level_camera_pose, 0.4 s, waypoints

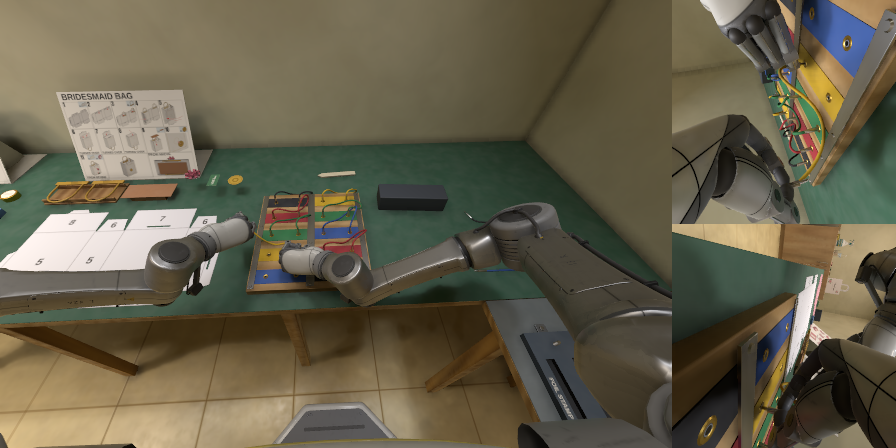R -108 581 418, -16 48 86, -98 0 -19, 0, tips 18 43 123, 20 59 124, 7 48 68, -11 47 60. L -268 526 458, -32 49 82, -93 0 -36, 0, tips 19 -45 122, 20 -61 123, 7 -48 68, -11 -47 60. Base. Head -2 49. Camera 628, 0 75 66, 100 0 0
R473645355484548586402500481000t500500500i500500500m500500500r500500500 L433632365468549582407500464000t500500500i500500500m500500500r500500500 B500500500 E500500

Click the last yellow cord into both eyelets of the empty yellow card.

R473646355484548586402500481000t502520490i503483490r500499500 L433632364468550581407500463000t505491496i501508496m500500501r500501500
